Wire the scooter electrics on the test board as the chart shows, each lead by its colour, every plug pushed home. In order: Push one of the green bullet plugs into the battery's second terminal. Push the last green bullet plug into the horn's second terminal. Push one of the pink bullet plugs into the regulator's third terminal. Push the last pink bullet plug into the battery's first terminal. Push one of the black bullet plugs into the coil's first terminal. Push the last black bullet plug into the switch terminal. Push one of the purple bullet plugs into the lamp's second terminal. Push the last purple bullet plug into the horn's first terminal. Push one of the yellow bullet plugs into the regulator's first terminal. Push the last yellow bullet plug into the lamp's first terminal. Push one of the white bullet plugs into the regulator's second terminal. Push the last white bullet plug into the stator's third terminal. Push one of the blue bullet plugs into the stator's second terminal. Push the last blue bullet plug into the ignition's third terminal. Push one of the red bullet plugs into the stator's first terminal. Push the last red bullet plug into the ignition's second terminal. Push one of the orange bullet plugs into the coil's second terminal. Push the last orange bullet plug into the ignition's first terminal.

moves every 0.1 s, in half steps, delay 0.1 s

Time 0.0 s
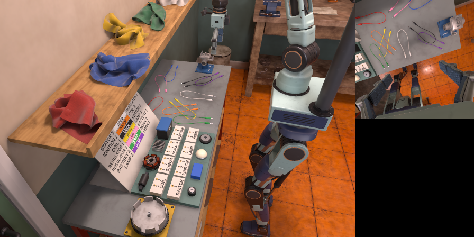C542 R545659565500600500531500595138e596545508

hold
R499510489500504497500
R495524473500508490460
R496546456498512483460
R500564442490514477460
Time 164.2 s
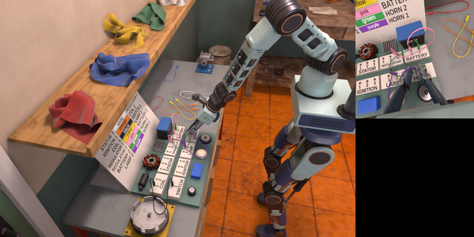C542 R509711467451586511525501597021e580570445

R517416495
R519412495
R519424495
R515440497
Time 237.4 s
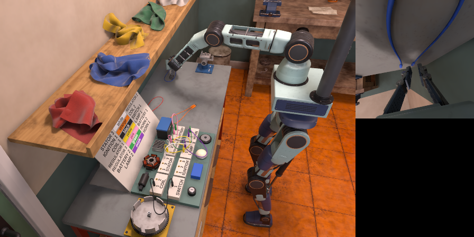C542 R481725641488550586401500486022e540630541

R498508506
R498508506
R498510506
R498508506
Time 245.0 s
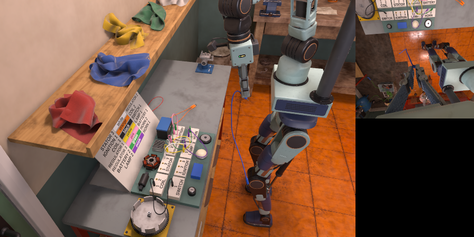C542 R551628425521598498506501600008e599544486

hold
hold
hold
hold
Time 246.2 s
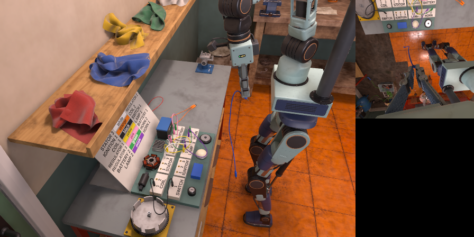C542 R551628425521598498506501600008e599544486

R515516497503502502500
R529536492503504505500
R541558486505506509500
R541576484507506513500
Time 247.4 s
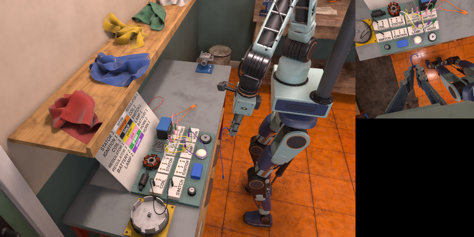C542 R540671421485598510522494597008e593551470

R382540511501500524500
R382536511500502523500
R380534513500502523500
R382536514500500523500
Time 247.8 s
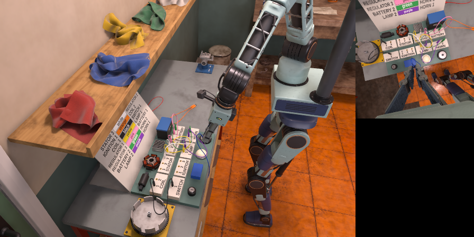C542 R516680424469595511524496597008e584559462

R385540514501500521500
R386548515501500521500
R396562513501500521500
R413574510501500518500
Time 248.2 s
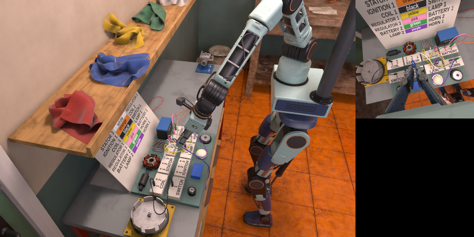C542 R492690426456589512525499597008e574571454

R444574507
R471568505501498506500
R488552503
R496534502
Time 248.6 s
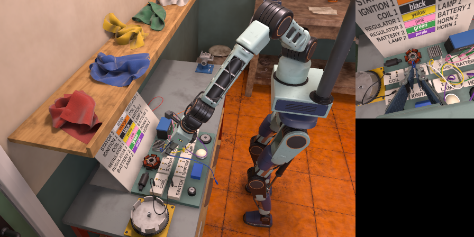C542 R482706427451586513524499597008e569583446

R500514500
R499504502500500503500
hold
R500500500
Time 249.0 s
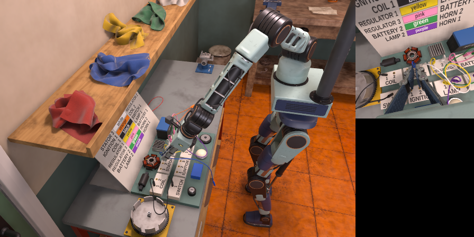C542 R481709427450586513524500597008e570585445

hold
hold
hold
hold
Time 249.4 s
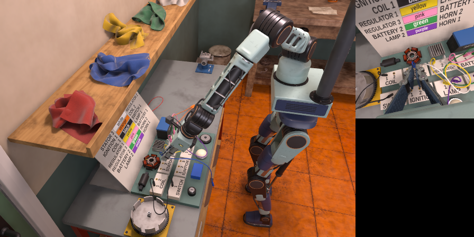C542 R481709427450585513524500597008e570585445

hold
hold
hold
hold
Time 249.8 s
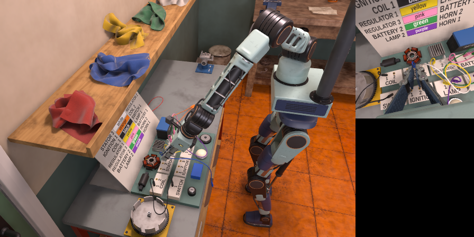C542 R481709427450586513524500597008e570585445

hold
hold
R498502499
R498506499
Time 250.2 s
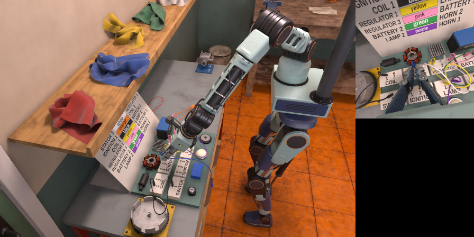C542 R481709427450585513524500597008e570585444

R498508496
R498506496
R498508499
R500508500
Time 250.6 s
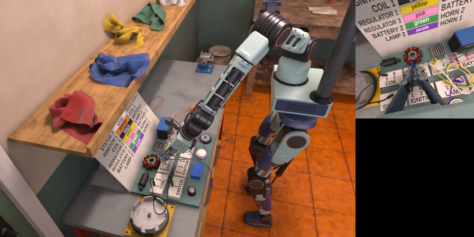C542 R481711426450586513524500597008e569586444

R500510500
R500510500
R500510500
R500510500
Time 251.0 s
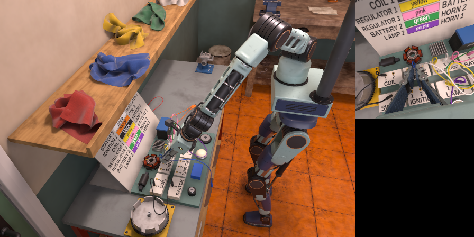C542 R481713427450585513524500597008e569588443

hold
R500508500498500499500
hold
hold
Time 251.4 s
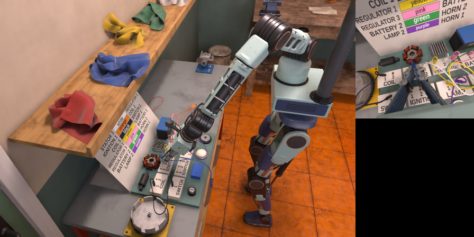C542 R481713427450586512524500597008e569588443

R500504500
hold
hold
R500506500
R500512500
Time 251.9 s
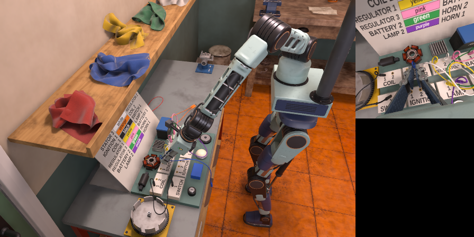C542 R481714427450586512524500597008e569588443

R500514500
R502518501
R503522500
R503524500
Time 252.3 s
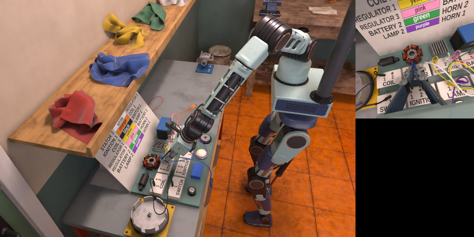C542 R481715427449585512524501597008e569589442

R503528500
R503524500
hold
R503524500
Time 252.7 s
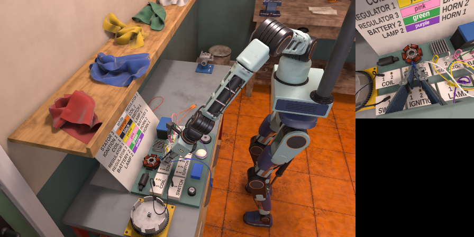C542 R481716427448585512524501597008e570590441

hold
hold
R503512500
R503504500500500497514
R503504500500500497500
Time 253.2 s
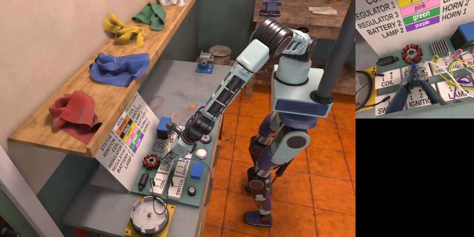C542 R481716427449585512524500597008e570590441

hold
hold
R500502503
hold
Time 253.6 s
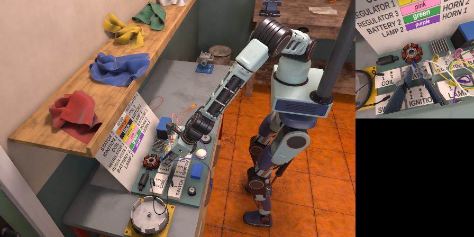C542 R481716426449585512524500597021e569590441

hold
hold
R503480500
R510454497
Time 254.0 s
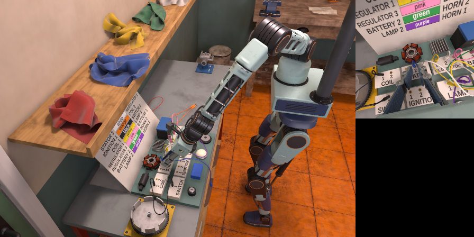C542 R482716427450585512524500597021e569589442

R523432490498500499500
R539426480
R564442461497500498500e541446512
R587470444494500495504
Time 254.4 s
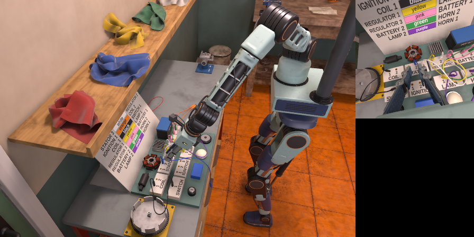C542 R488702424450586511524501597022e577576446

R598496437495500493500
R599514435495500493507
R597526434495500493500
R595536434495500496500
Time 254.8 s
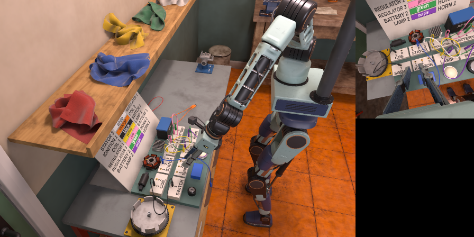C542 R509702410454588507524505597030e588574441

R588550437498500496500
R580562441499500494500
R561582449502500497500
R539596460507500498500
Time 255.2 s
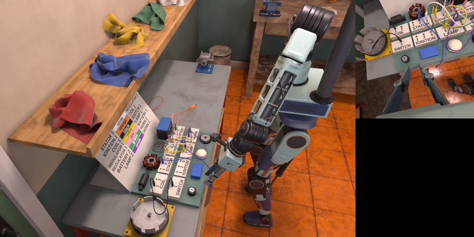C542 R528713397456590506524505597030e596583430

R519594476508500499500
R505578491504500501500
R500552497502500501500
R498534499
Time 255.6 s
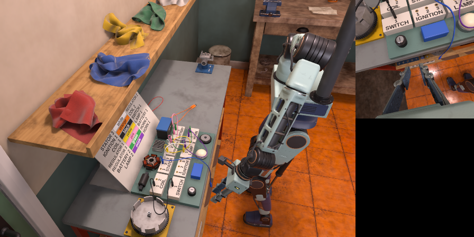C542 R531732393456589511525500597030e596598422

R498516499
R500506500
hold
hold
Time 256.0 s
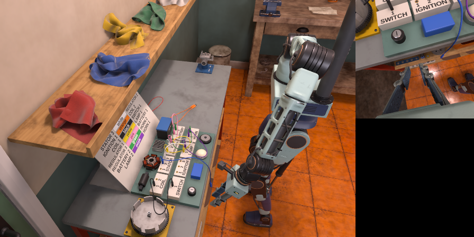C542 R531735392456589511525500597030e596600421

hold
R507508526500500500510
R514520554
R519530573
R519534583500500497500
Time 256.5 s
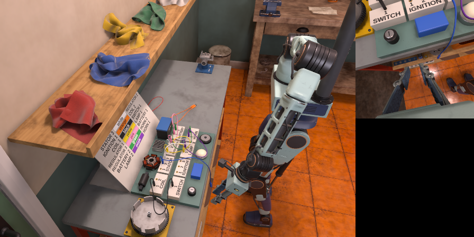C542 R533738400456589511525500597040e599600420

R517536582
R512536575
R506534561501500498500
R500530546500500497500
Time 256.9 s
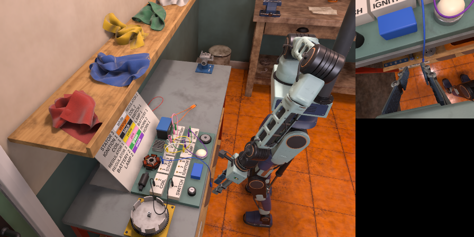C542 R536746417458590511524500597040e603604418

R492522529
R492514517
hold
hold
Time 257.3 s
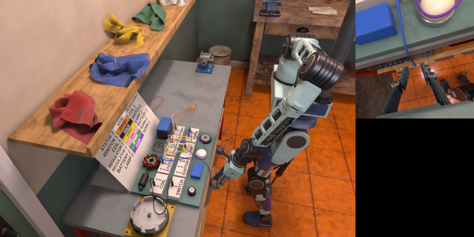C542 R535750422459590510524500597040e602607417

R500500500
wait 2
R492508501500500497488
R483516505498500493500
R478520508499500492500
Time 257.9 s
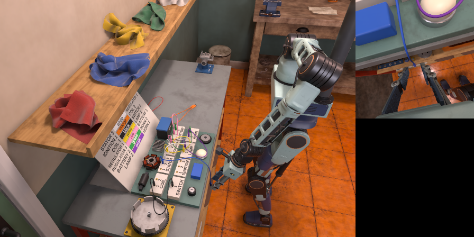C542 R534751422460591510525500597038e597608419

R482516506498500493500
R490510503498500496500
hold
hold
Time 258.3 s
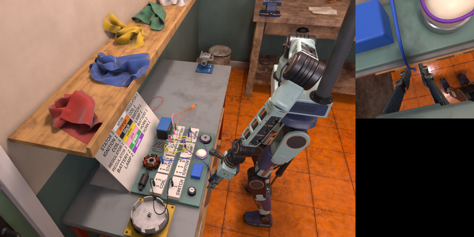C542 R530754424464593509525500597028e591608421

R500500500500500500472
hold
hold
hold
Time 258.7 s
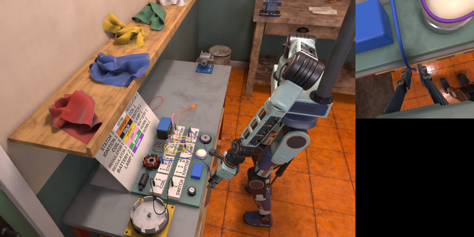C542 R530754424464593509525500597011e591608421

hold
hold
hold
hold
R510478497
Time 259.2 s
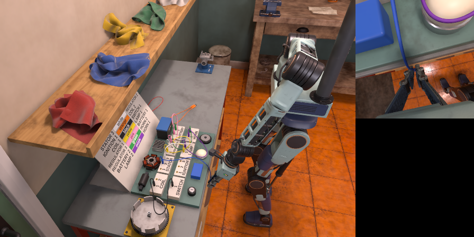C542 R530754424464593509525500597008e591608421

R519454495502502501500
R527432491505504504500
R531416489508508503500e527424521
R531398486511512506500e527412531
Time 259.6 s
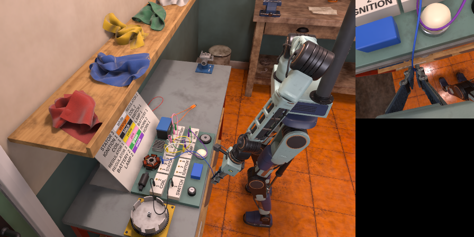C542 R536740422462592512527498596008e597596423

R524388489514514508500e528414535
R510382490514514508500e525420540
R494380495513512510500e515428542
R463388504509508507500e500438546
